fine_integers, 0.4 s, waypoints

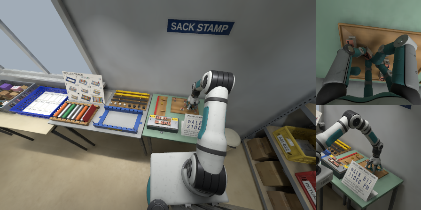R 631 -162 34, -5 -2 -100, 86 51 -5, 16, tips 0 -23 147, 26 -9 109, 7 10 146, -7 10 147, -26 -8 108. Base. Camera 20 183 851, 62 -2 -78, -3 -100 0
63146,-16161,3432,-15466,-26999,694,1612,0,-2305,14668,2587,-854,10861,697,1028,14606,-745,1028,14689,-2574,-790,10847,0,0,0

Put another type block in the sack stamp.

55518,-3785,9736,-19085,-23918,1072,123,0,-1423,14273,2601,-863,10878,315,378,14202,-348,337,14299,-2584,-789,10839,-7,5,0
